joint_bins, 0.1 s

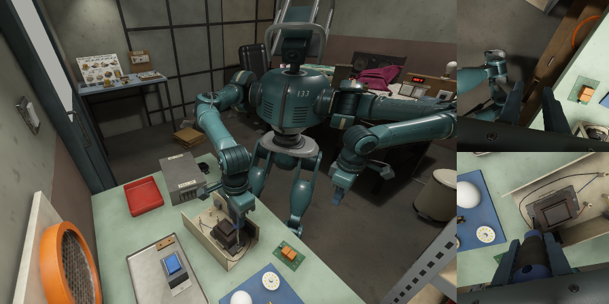R joints 98 0 -101 49 -76 86 -102, 573 2 165, 0 2 -100, -50 -87 -1, 32. L joints 117 62 -115 124 -80 83 133, 369 252 172, -1 0 -100, 97 -26 -1, 26. Torso joints 374. Base. Camera 925 177 662, -73 -40 -56, -46 89 -3

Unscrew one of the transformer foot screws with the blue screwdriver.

127 128 130 130 125 128 86 0 128 128 128 128 128 128 128 60 128 128 128 128
